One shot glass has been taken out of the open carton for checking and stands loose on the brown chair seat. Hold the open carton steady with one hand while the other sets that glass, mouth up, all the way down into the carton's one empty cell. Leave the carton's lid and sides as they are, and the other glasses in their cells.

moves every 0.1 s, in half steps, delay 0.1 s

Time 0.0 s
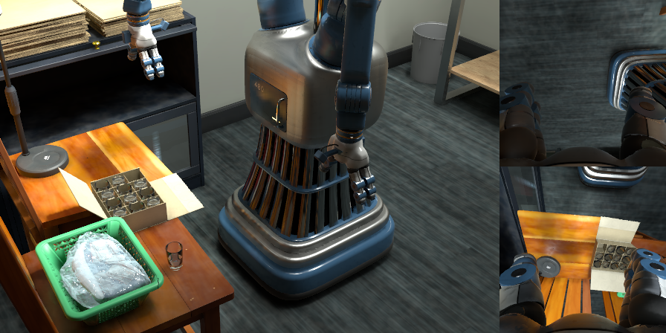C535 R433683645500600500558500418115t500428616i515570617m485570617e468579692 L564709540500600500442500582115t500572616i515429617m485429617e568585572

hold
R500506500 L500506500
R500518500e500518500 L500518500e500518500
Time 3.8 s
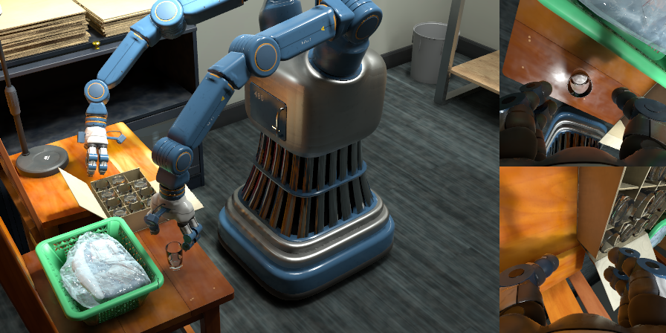C535 R395750611498577436543443430060t500458616i515540617m485540617e447667688 L461744532493600494409496542074t500549616i515453618m485453618e511651584

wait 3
L500498497
hold
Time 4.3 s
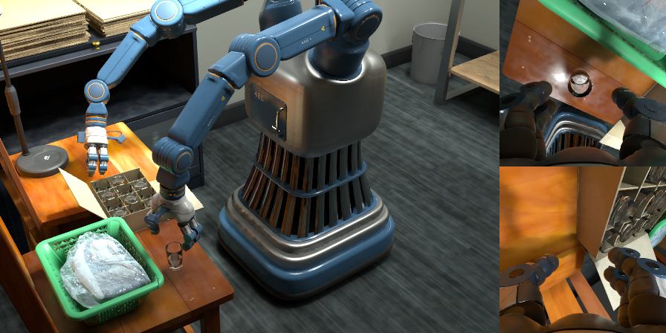C535 R395750611498577436543443430060t500458616i515540617m485540617e447667688 L461744532493600494409496542074t500549616i515453618m485453618e511651584

hold
L501498501
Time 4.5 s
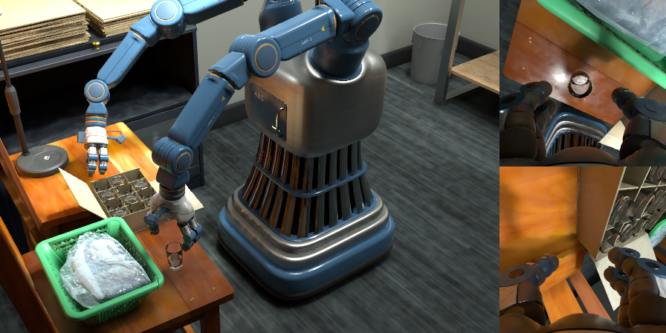C535 R395750611498577436543443430060t500458616i515540617m485540617e447667688 L461744532493600494409496542074t500549616i515453618m485453618e511651584

hold
R500504500 L500506500t500495500i500505500m500505500
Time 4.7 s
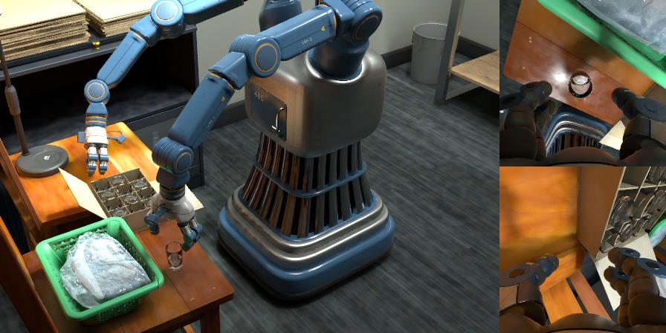C535 R395750611498577436543443430060t500458616i515540617m485540617e447667688 L461744532493600494409496542074t500549616i515453618m485453618e511651584

R499512501 L501518501
R500516500 L504528502
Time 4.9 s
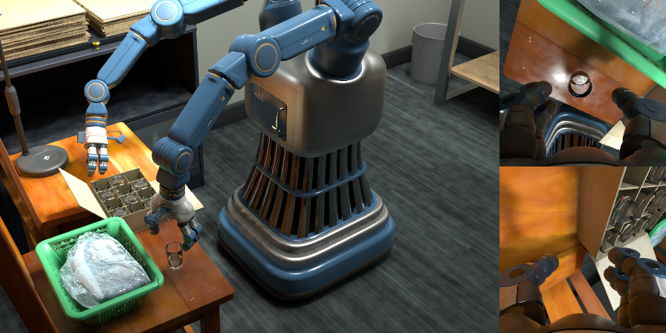C535 R395751611498577436543443430060t500458616i515540617m485540617e448669688 L461745532493600494409496542071t500547616i515454618m485454618e511653584

R501514501 L503528500t500495500i500505500m500505500
R500512500 L501526501t500495500i500505500m500505500
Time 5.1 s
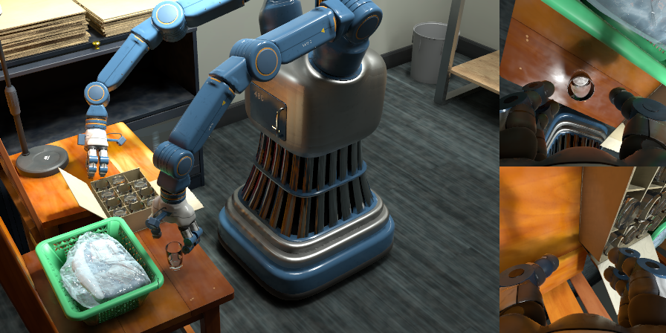C535 R395752611498577436543443430060t500458616i515540617m485540617e448670687 L461748532493600494409496542066t500545616i515456618m485456618e511654583

R500510500 L500522500t500495500i500505500m500505500
R500506500 L500514500t500495500i500505500m500505500
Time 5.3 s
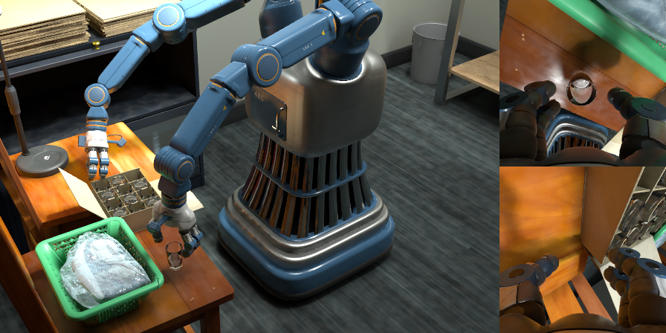C535 R395754611498577436543443430060t500458616i515540617m485540617e449672686 L461751532493600494409496542060t500542616i515459618m485459618e512660583

R500506500 L500504500t500495500i500505500m500505500
R501506501 Lt500494500i500505500m500505500
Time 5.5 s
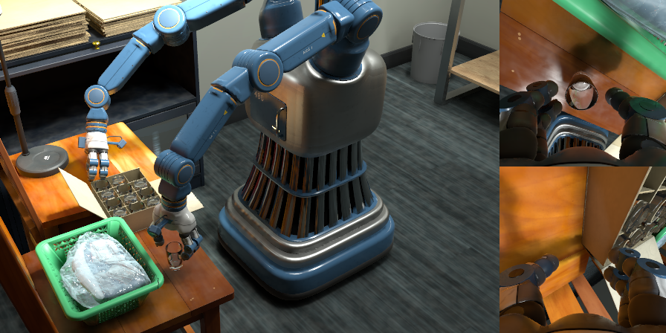C535 R395755611498577436543443430061t500458616i515541617m485540617e450673685 L461753532493600494409496542055t500539616i515461618m485461618e513661583

Ri500499501 Lt500494500i500505500m500505500
Lt500494500i500506500m500506500
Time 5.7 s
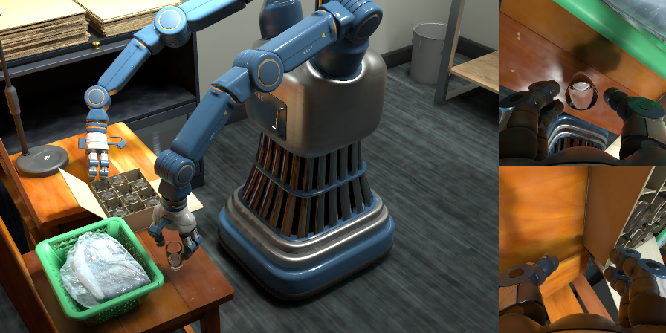C535 R395755612498577436543442431061t500458616i515542617m485540617e450673685 L461753532493600494409496542051t500537616i515463618m485463618e513661583

R501502499i501498501 Lt500494500i500505500m500505500
Lt500494500i500506500m500506500
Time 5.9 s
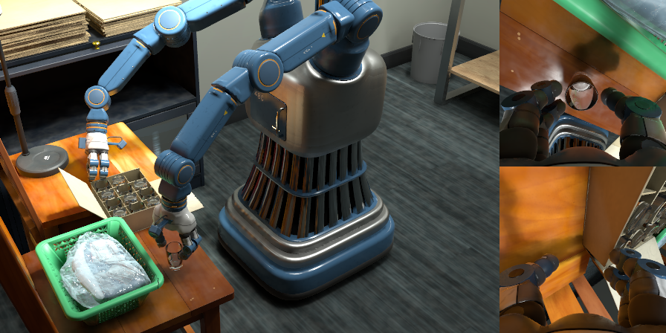C535 R395755612498576436543442431061t500458616i514542617m485540617e450673686 L461753532493600494409496542045t500534616i515466618m485466618e513661583

Lt500494500i500506500m500506500
Ri502497500 Lt500494500i500506500m500506500
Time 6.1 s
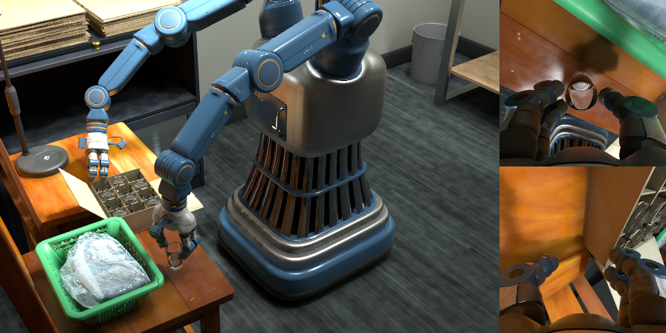C535 R395755612498576436543442431061t500458616i514542617m485540617e450673686 L461753532493600494409496542039t500531616i515469618m485469618e513661583

Lt500499500i500501500m500506500
Lt500497499i500502499m500501499
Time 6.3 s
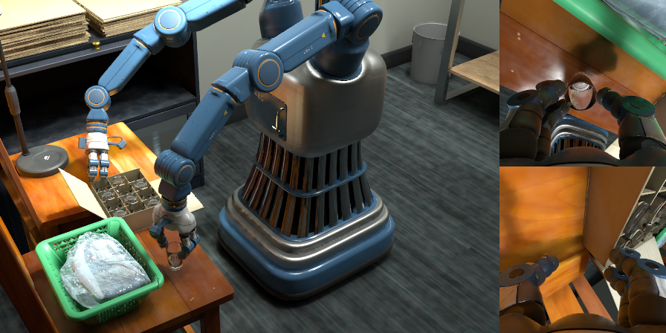C535 R395755612499576435543442431061t500458616i514542617m485540617e450673686 L461752532493600494409496542035t500529617i515471618m485472618e513661583

Lt500494497i500505498m500503498
Lt500490495i500508497m500505497
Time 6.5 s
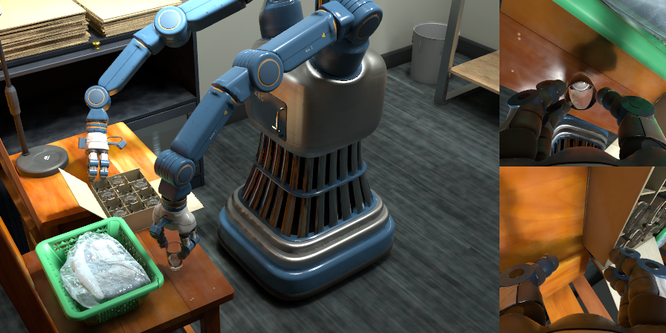C535 R395755612499576435543442431061t500458616i515541617m485540617e450673686 L461752532493600494409496542035t500529617i515470618m485473618e513661583

Ri502497500 Lm500507497
Lt500491496i500508497
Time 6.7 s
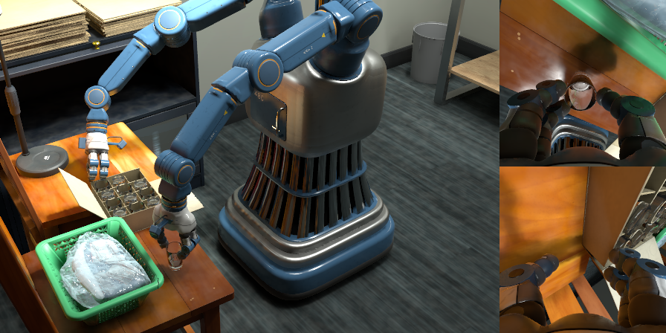C535 R395755612499576435543442431061t500458616i515541617m485540617e450673686 L461753532493600494409496542034t500528616i516471618m485472617e513661583

Li499509497
Lt500492497m501507498
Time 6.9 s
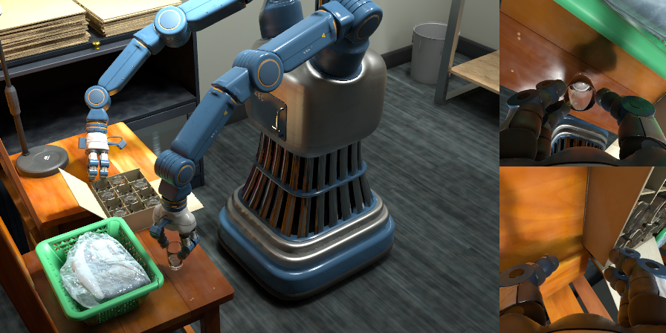C535 R395755611499576435543442431061t500458616i515541617m485540617e450673686 L461753532493600494409496542032t500527615i516471618m484473617e513661583

L500488500
Ri502496500 L500470500t500491497
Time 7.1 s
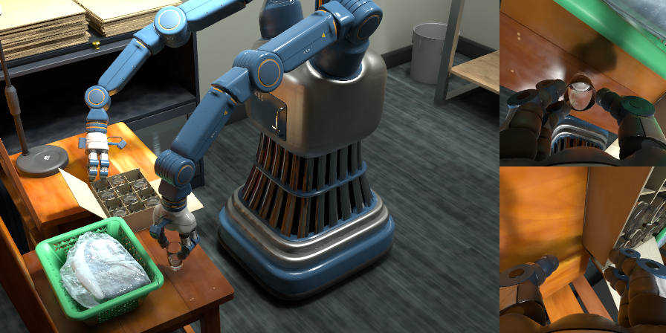C535 R395755611499576435543442431061t500458616i515541617m485540617e450673686 L461753532493600494409496542032t500527615i516471618m484473617e513661583

L499446501i498510497
Ri503496500 L498422504500496500500m502506498
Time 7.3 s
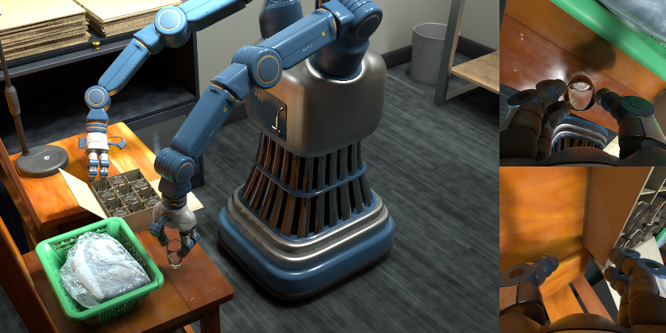C535 R395755611499576435543442431061t500458616i515541617m485540617e450673686 L461750532493600494409496542032t500527615i517471618m484474617e512657583

L492412515500490500500
L485414535500486500500
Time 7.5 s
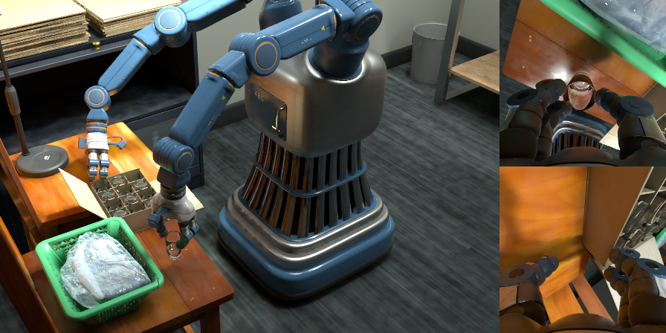C535 R395755611499576435543442431060t500458616i515541617m485540617e450673686 L461741532492600494409496541031t500526615i517471618m484474617e510647584

L476432557501484499500
L463458576501484499500i496510496m503505498
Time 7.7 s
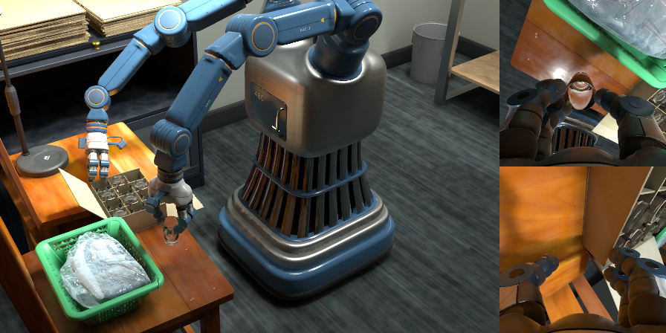C535 R395755611499576435543442431060t500458616i515541617m485540617e450673685 L459730537492599493406495535031t500526615i517471618m484474617e507633590

R500504500 L458482585500482500500
L458494591500482500500
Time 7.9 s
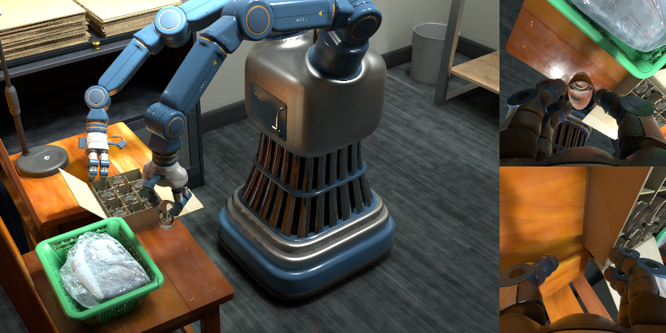C535 R395755611499576435543442431060t500458616i515541617m485540617e450673685 L456727544493600493405495530031t500526615i517471618m484474617e505631593

L456498592501484499500
L458500591501484499500
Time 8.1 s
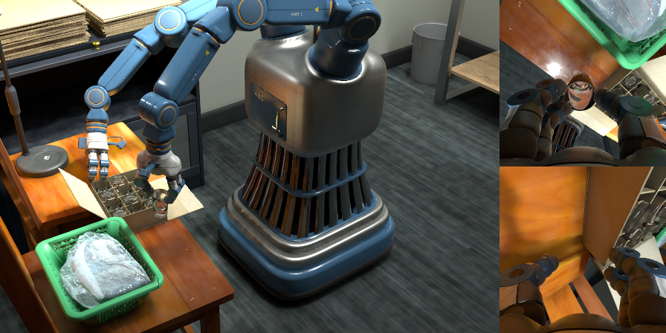C535 R395755611499576435543442431060t500458616i515541617m485540617e450674685 L449726557493600493403495522031t500527616i517471618m484474617e501628604

L458500591500482500500
L458500591500482500500i495510496m504505498
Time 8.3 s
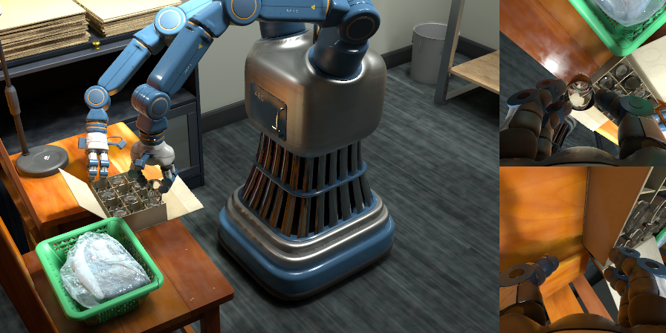C535 R395755611499576435543442431060t500458616i515541617m485540617e450674685 L446726564494600493402495517031t500527616i517471618m484474617e499628607

L457498590500484500500
L457498590500484500500
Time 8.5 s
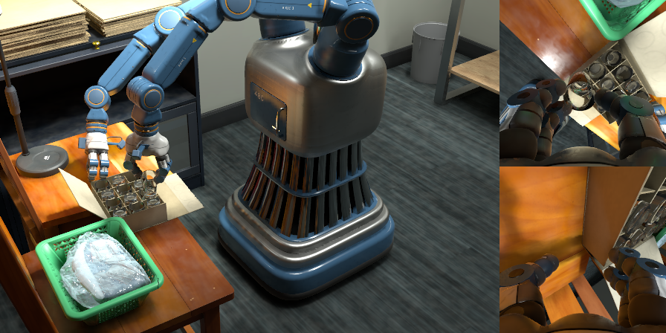C535 R395755611499576435543442431060t500458616i516541617m485540617e450674685 L440726577495600492400495508031t500527616i516471618m484474617e496629618

Ri502497500 L456498592500484500500
L456500592500484500500
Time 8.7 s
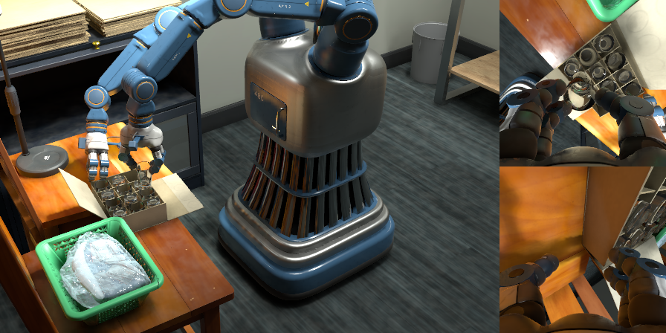C535 R395755611499576435543442431060t500458616i516541617m485540617e450674685 L435726587495600492400495502031t500527616i516471618m484474617e494631625

L460504587500488500500
L461512583
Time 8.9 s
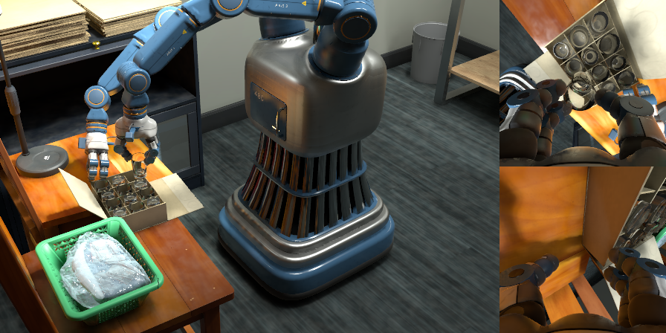C535 R395755611499576435543442431060t500458616i515541617m485540617e450674685 L430726597496600491400495496031t500527616i516471618m484474617e493634631

Ri501496500 L471524566i494510496m505505498
L484534539
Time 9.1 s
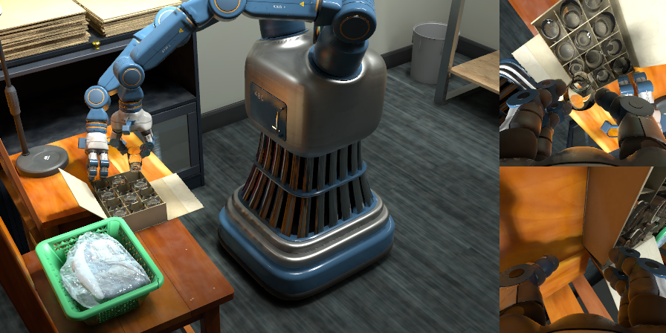C535 R395755611499576435543442431060t500458616i515541617m485540617e450674685 L426728606496600491400495495031t500527616i516471618m484474617e492639634

L492528515
L498512504
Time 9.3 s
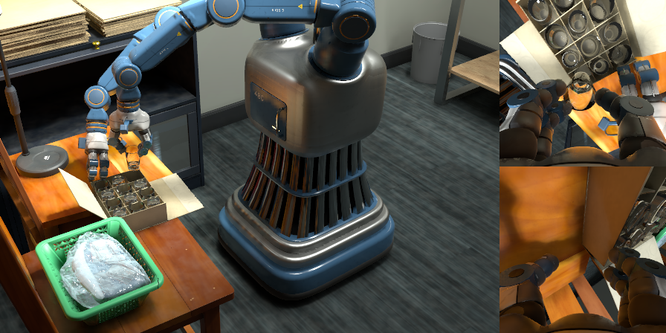C535 R395755611499576435543442431060t500458616i515541617m485540617e450674685 L425731609496600491400495495031t500527616i516471618m484474617e492641634

L500502500
hold
